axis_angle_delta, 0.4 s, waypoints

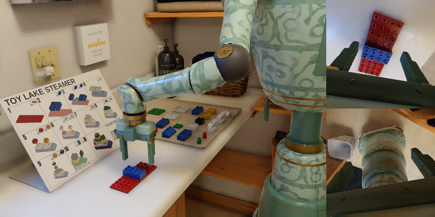R 251 -35 15, 0 0 -100, 0 -100 0, 110. L -73 582 56, 0 1 -100, -52 -85 -1, 80. Base. Camera -943 589 522, 94 -10 -34, -12 -99 -5

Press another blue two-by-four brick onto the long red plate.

right position: 0.0 0.0 0.0
left position: 6.7 -5.5 1.0; rotation: -0.02 0.00 1.00 25.8
base: 0.0 0.0 0.0
